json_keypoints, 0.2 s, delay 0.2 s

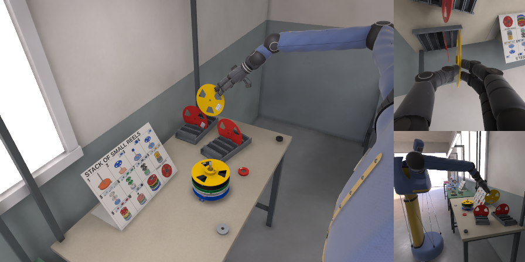R 833 -579 334, 65 21 -73, 1 96 29, 0, tips 0 -9 176, 15 9 177, -15 9 178. Base. Camera 208 611 1040, 45 -68 -58, -85 -52 -4
{"arm": {"points": [754.5, -604.3, 421.0, 832.7, -588.5, 330.8, 832.9, -569.3, 336.6], "thumb": [0.0, -9.2, 175.6], "index": [15.2, 9.1, 177.3], "middle": [-15.2, 9.4, 177.5]}, "base": [0.0, 0.0, 0.000]}

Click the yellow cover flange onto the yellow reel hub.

{"arm": {"points": [689.7, -546.3, 375.8, 768.4, -492.8, 302.0, 768.2, -477.8, 315.3], "thumb": [0.0, 17.7, 159.3], "index": [15.2, -12.0, 166.6], "middle": [-15.2, -11.8, 166.6]}, "base": [-0.1, 0.0, 0.000]}
